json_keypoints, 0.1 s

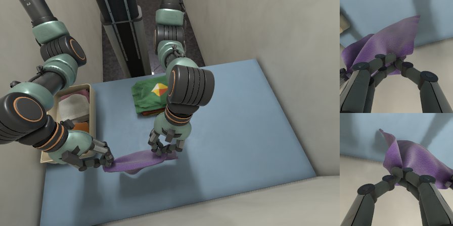R 636 -78 293, 26 29 -92, -41 89 17, 0, tips 0 0 143, 12 0 143, -12 8 147. L 632 94 293, 27 -30 -92, 48 87 -14, 0, tips 0 6 145, 12 -9 145, -12 -7 148. Base. Camera 724 96 760, -39 8 -92, 19 98 0
{"right": {"points": [605.1, -113.0, 403.6, 640.0, -86.6, 291.4, 631.8, -68.7, 294.8], "thumb": [0.0, -0.1, 143.2], "index": [11.5, -0.3, 142.6], "middle": [-11.5, 8.2, 146.8]}, "left": {"points": [600.3, 129.0, 403.3, 637.1, 102.2, 291.8, 627.6, 84.9, 294.7], "thumb": [0.0, 6.0, 145.1], "index": [11.5, -8.7, 145.5], "middle": [-11.5, -7.2, 147.7]}, "base": [0.0, 0.0, 0.000]}

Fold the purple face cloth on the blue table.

{"right": {"points": [614.3, -110.1, 405.1, 650.4, -87.0, 292.5, 642.1, -68.5, 295.5], "thumb": [0.0, 23.2, 126.7], "index": [11.5, -13.3, 134.9], "middle": [-11.5, -16.7, 133.5]}, "left": {"points": [612.0, 127.0, 405.1, 648.8, 102.8, 293.0, 639.3, 85.4, 295.5], "thumb": [0.0, -22.6, 126.4], "index": [11.5, 11.5, 134.7], "middle": [-11.5, 19.2, 133.2]}, "base": [-0.1, 0.0, 0.000]}
